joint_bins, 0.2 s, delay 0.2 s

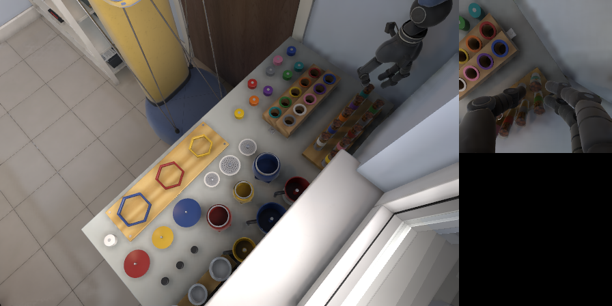R joints 95 -6 -114 63 -70 14 114, 859 196 922, 0 -1 -100, 69 73 0, 35, tips 0 -29 177, 15 28 178, -15 28 178. Torso joints 775. Base. Camera 866 -471 1655, -26 24 -94, 76 65 -4

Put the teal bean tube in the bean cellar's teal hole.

125 127 127 127 130 126 128 39 128 129 128 128 127 128 128 127 128 128 128 128 128
